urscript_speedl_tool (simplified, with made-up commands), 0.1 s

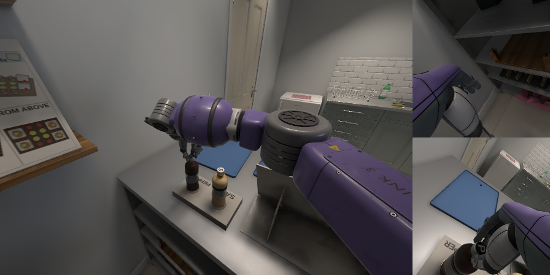R -57 331 463, 0 100 1, 58 0 81, 18, tips 14 29 124, 23 61 125, 6 63 125, -10 43 56. L -225 775 152, 1 100 0, 39 0 -92, 96, tips 15 12 123, 21 -106 124, 4 -106 125, -13 -107 122. Base. Head -6 29. Camera 1429, 0 48 88, 100 0 0

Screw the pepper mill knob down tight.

right: speedl(in_tool([0.001, -0.009, 0.001, 0.01, -0.03, 1.06]), a=5)
right: rq_move(247)
right: set_thumb([0.000, 0.000, 0.000])
right: set_index([0.000, 0.000, 0.000])
right: set_middle([0.000, 0.000, 0.000])
right: set_ring([0.000, 0.000, 0.000])
left: speedl(in_tool([0.000, 0.000, 0.000, 0.00, 0.00, 0.00]), a=5)
left: rq_move(0)
left: set_thumb([0.000, 0.000, 0.000])
left: set_index([0.000, 0.000, 0.000])
left: set_middle([0.000, 0.000, 0.000])
left: set_ring([0.000, 0.000, 0.000])
set_base([0.000, 0.000, 0.00])
set_head([0.00, 0.00])
